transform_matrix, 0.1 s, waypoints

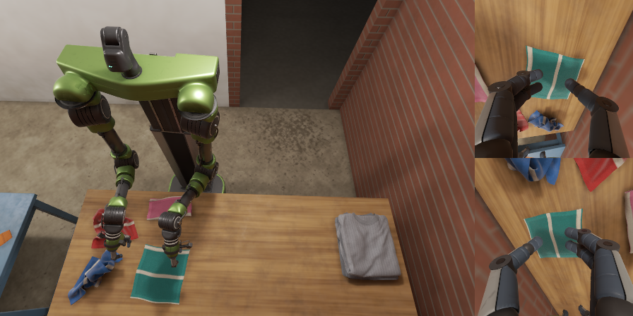R 540 -129 1030, 21 0 -98, -97 14 -21, 35, tips 0 -26 146, 12 25 146, -12 25 146. L 540 131 1031, 21 0 -98, 97 14 21, 34, tips 0 26 145, 12 -25 147, -12 -25 147. Base. Camera 637 420 2293, -45 -4 -89, -11 99 0
right matrix: -0.140 -0.968 0.208 0.540 -0.990 0.142 -0.004 -0.129 -0.026 -0.206 -0.978 1.030; gripper: 0.035; thumb: 0.000 -0.026 0.146; index: 0.012 0.025 0.146; middle: -0.012 0.025 0.146
left matrix: -0.137 0.968 0.211 0.540 0.990 0.139 0.004 0.131 -0.025 0.209 -0.978 1.031; gripper: 0.034; thumb: 0.000 0.026 0.145; index: 0.012 -0.025 0.147; middle: -0.012 -0.025 0.147
base: 0.000 0.000 0.000

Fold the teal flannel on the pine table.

right matrix: -0.148 -0.967 0.210 0.540 -0.989 0.150 -0.005 -0.129 -0.027 -0.208 -0.978 0.980; thumb: 0.000 -0.027 0.145
left matrix: -0.137 0.968 0.210 0.540 0.990 0.139 0.004 0.131 -0.025 0.209 -0.978 0.981; gripper: 0.035; thumb: 0.000 0.027 0.145
base: 0.000 0.000 -0.001
